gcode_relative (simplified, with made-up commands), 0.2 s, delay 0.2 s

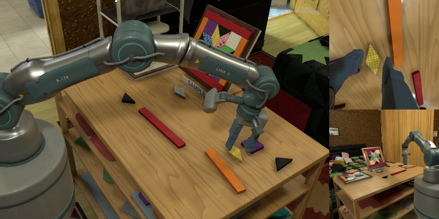R 502 -484 55, -15 18 -97, -63 74 23, 46. Base. Camera -279 -870 840, 60 52 -61, 66 -75 2

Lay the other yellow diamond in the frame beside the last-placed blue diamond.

G91 G1 X0.1 Y0.9 Z-0.7
